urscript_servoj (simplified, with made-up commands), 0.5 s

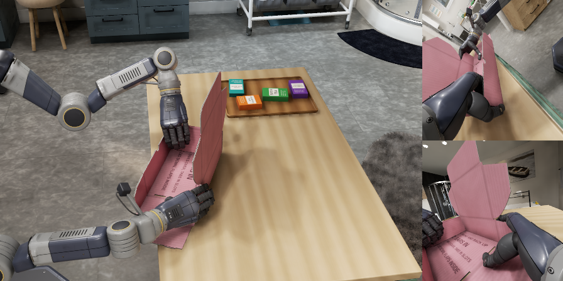R joints 25 20 -18 80 77 -45 -21, 611 -119 891, 33 81 -49, 89 -10 44, 65, tips 14 9 122, 20 90 125, 3 88 125, -12 90 122, -27 79 111. L joints -5 55 13 58 28 -108 -93, 587 112 887, 16 -1 -99, 11 99 1, 27, tips 25 -22 124, 20 -63 123, 4 -66 124, -12 -71 121, -27 -73 109. Torso joints 533. Base. Camera 524 -1054 1783, 12 79 -61, 99 -14 1
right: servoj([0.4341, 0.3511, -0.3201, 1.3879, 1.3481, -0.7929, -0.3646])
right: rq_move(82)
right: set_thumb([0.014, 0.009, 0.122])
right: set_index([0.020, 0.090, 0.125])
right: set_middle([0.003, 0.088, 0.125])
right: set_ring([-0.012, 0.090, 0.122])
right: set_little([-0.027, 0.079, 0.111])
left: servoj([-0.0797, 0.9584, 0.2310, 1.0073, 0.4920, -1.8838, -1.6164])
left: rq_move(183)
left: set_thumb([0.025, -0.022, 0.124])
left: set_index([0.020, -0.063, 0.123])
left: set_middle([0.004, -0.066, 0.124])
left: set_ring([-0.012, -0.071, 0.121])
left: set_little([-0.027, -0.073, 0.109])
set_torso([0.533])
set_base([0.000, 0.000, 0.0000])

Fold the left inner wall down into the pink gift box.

right: servoj([0.4186, 0.3588, -0.3349, 1.3579, 1.3501, -0.8025, -0.3901])
right: rq_move(60)
right: set_thumb([0.004, -0.004, 0.120])
right: set_index([0.022, 0.081, 0.125])
right: set_middle([0.003, 0.089, 0.125])
right: set_ring([-0.012, 0.089, 0.122])
left: servoj([-0.0646, 1.0111, 0.2163, 0.8782, 0.4963, -1.8323, -1.6846])
left: rq_move(239)
left: set_thumb([0.019, -0.053, 0.114])
left: set_index([0.020, -0.059, 0.122])
left: set_middle([0.004, -0.062, 0.123])
left: set_ring([-0.012, -0.068, 0.121])
left: set_little([-0.027, -0.070, 0.109])
set_torso([0.532])
set_base([0.000, 0.000, -0.0001])
